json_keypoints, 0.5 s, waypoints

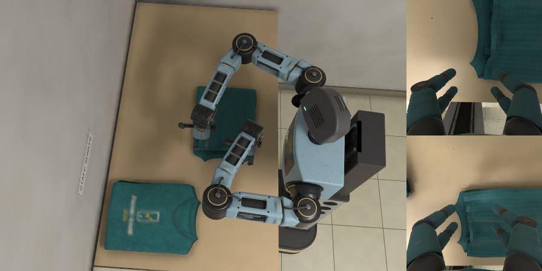R 442 -72 98, 0 0 -100, 8 -100 0, 63, tips 18 -39 131, 19 39 131, -19 39 131, -19 -39 131. L 257 -31 98, -1 2 -100, 8 -100 -2, 62, tips 19 39 131, 19 -39 131, -19 -39 131, -19 39 131. Base. Camera 362 558 1651, 4 -38 -92, -99 -15 1
{"right": {"points": [442.0, -71.7, 218.2, 438.2, -30.5, 98.3, 444.9, -112.8, 98.2], "thumb": [18.4, -39.5, 131.2], "index": [18.6, 39.3, 131.3], "middle": [-18.6, 39.4, 131.0], "ring": [-18.6, -39.2, 131.4]}, "left": {"points": [257.7, -34.2, 218.3, 260.2, -72.5, 97.4, 253.8, 9.7, 99.3], "thumb": [18.6, 39.4, 130.8], "index": [18.6, -39.3, 131.0], "middle": [-18.6, -39.4, 131.1], "ring": [-18.6, 39.4, 130.9]}, "base": [0.0, 0.0, 0.000]}

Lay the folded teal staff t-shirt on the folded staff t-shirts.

{"right": {"points": [442.5, -44.3, 211.1, 439.2, -2.7, 91.2, 445.8, -84.9, 90.9], "thumb": [18.4, -38.9, 131.2], "index": [18.6, 38.9, 131.4], "middle": [-18.6, 39.8, 131.0], "ring": [-18.6, -39.1, 131.4]}, "left": {"points": [254.9, -58.4, 211.0, 257.4, -99.3, 90.9, 251.0, -17.1, 91.0], "thumb": [18.6, 39.6, 130.8], "index": [18.6, -39.5, 131.1]}, "base": [0.1, 0.1, 0.000]}
